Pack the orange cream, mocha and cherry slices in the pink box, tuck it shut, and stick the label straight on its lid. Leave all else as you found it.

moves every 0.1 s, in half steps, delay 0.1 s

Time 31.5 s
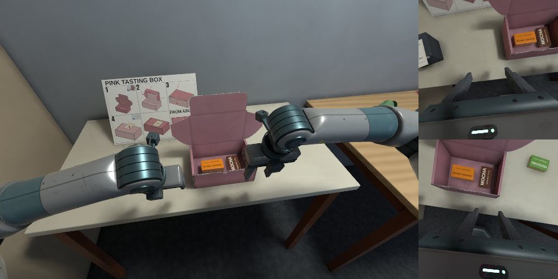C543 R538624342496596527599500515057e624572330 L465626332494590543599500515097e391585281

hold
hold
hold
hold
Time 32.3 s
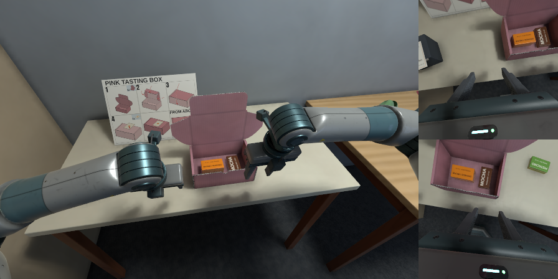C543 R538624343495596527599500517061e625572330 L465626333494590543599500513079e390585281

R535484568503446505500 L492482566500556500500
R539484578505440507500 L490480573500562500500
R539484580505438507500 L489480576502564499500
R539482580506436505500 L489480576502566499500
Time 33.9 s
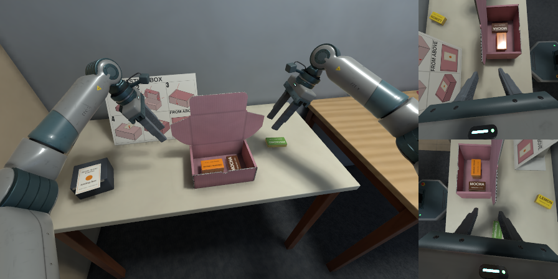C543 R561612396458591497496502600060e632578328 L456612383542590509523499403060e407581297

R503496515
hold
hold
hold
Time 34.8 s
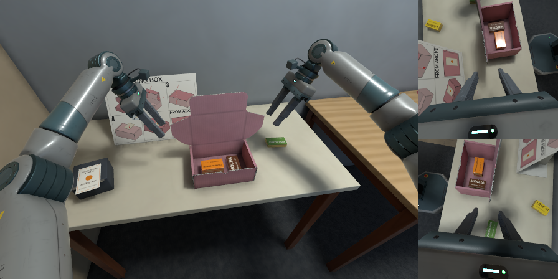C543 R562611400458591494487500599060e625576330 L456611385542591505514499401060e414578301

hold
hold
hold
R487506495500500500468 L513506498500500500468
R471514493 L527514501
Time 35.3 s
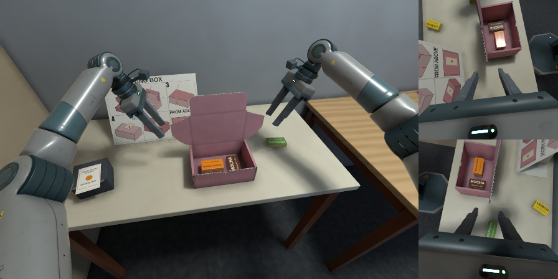C543 R562611400458591494487500599060e625576330 L456612385542591505514499401060e414578301

R455522492 L546522503
R447528490 L552528505
R447528490 L552526505
R454524490 L546524503
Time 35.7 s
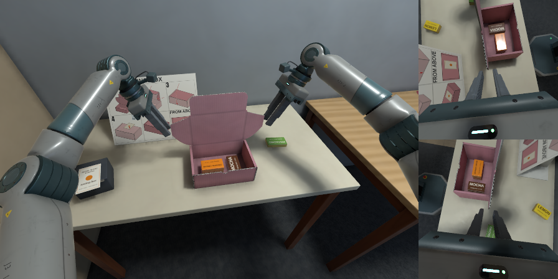C543 R556614399458591494487501599028e623578331 L462614386542591505514499401028e416580303

R470514492 L532514500
L516508499
R496502498
hold
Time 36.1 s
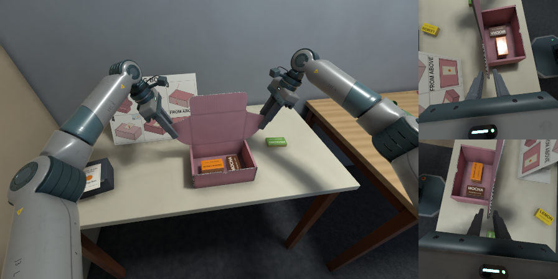C543 R550617398458591494487501599028e620580332 L468617387542591505514499401028e418581304

L501500497
hold
R501500497503500501472 L501500497502500499472
hold
R501500497500500500500
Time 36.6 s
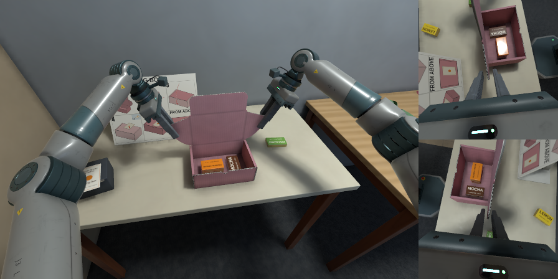C543 R549617398458591494487500599005e620580332 L468617387542591506514500401013e418582304

hold
R500500493500506500500 L501500494500494500500
R501500487500520500500 L504500488500480500500
R501500477500536500500 L505500479500464500500
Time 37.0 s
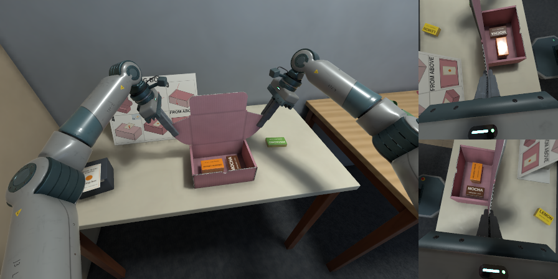C543 R549617398458591495489500599002e621580332 L468617387542591507516500401002e417582304

R499500471500550500500 L509500472500450500500
R496502466500558500500 L512500468498442501500
R495502465500562500500e555498477 L516502467498438501500
R491500465500562500500 L517502469498438501500e467494477
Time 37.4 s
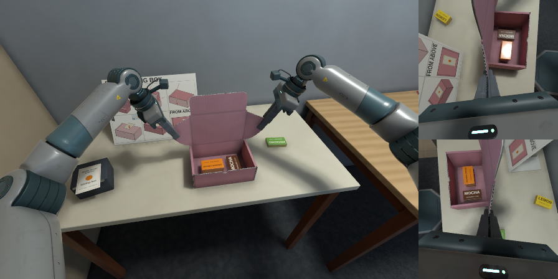C543 R549617394458591507518500598002e631582328 L469617383538591519543501410002e409584298

R489500466500562500500e531486486 L519502472498438501500e476486480
R486500469500562500500 L522500472497438499500
R481502469500562500500 L525502476497436499500
R481500472500564500500 L527502479497436499500
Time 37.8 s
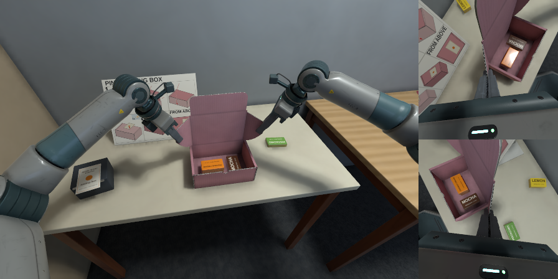C543 R548617389464590522552500585002e638580325 L472617378529590532573501432002e403583293

R477500474500562500500 L528500481498438501500
R476500475500562500500 L530500484498438501500
R472500478500562500500 L531500486498438501500
R470500482500562500500 L534500489497438499500
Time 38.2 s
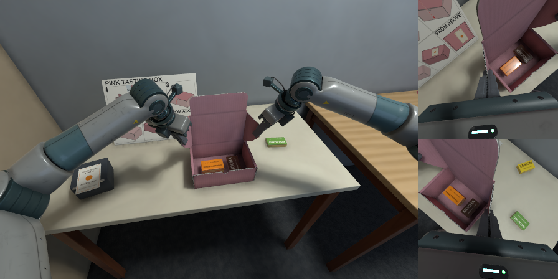C543 R544617384474590534580500560002e636577326 L477617375515590540593500464002e404581294

R470500484500562500500 L533502492497438499500
R468502486502562499500 L534502493500438500500
R468502488503562501500 L534504496502438499500
R473508485514552503500 L530510491513448501500
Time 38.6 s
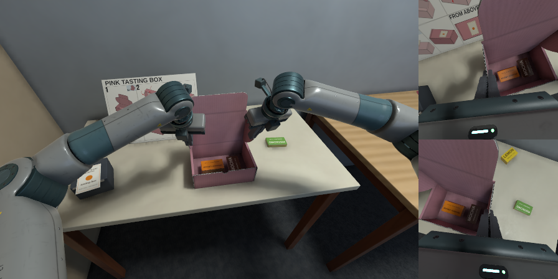C543 R539617382489590541596500526002e628575329 L482617374499590543600500501002e412578300

R482518478529536507500 L523520484528464502500
R493528473545516508500 L515530475544484504500
R501536470555502508500e531538493 L507538471553498507500
R505538472555494506500 L502540472553506510500
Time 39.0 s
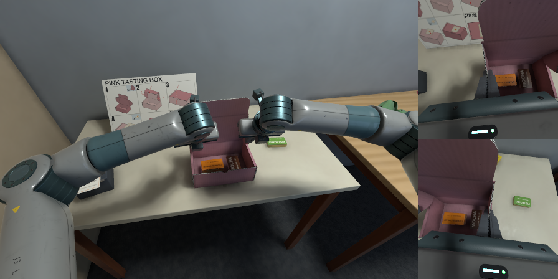C543 R537620379495581559600502506002e623576331 L485620372488581558598499521002e416580303

R503536476549492505500 L502538474547508509500
R502528482536494502500 L502530482535506508500
R499516488520496501500 L502518489
hold
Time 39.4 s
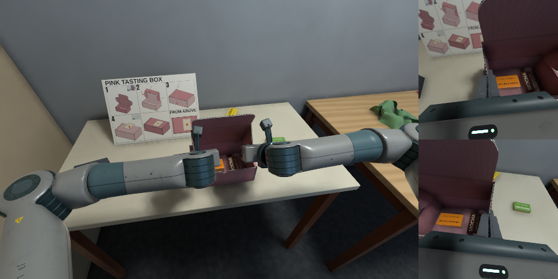C543 R537626375491561578600502510002e628584329 L485626368487561578598498518002e411589300

hold
R499502498
hold
L503504493498502501540
L507510471498502501540e494498499
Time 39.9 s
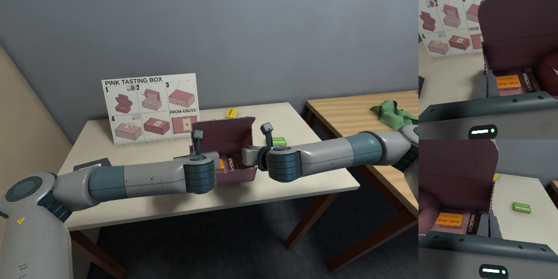C543 R538626375491560579599502510002e628585329 L485626368487560579598498518002e411590299

L507510447498506501540e491496494
L498484431492522506500
L485452433485538510500
L469424463480552516500
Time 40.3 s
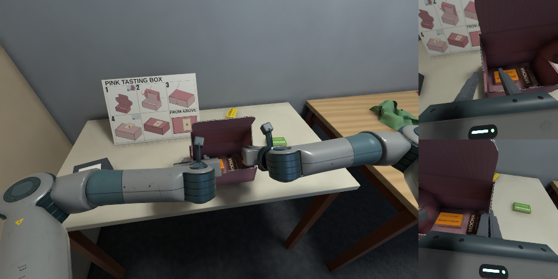C543 R537626375490560579599502511002e628585329 L487627361490561579599500513060e409589298

L463414499478560518500
L459410536475564517500
L457408557477564516500
L455408568477564516500
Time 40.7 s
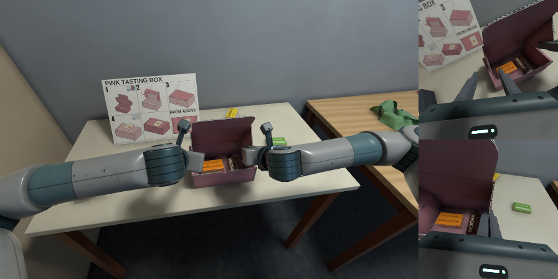C543 R537626375490560579599502511002e628585329 L481614359507570571598509481060e396577286

L457408571479564515500
L472416568479566515500
L491424560479566515500
L518438551478566518500
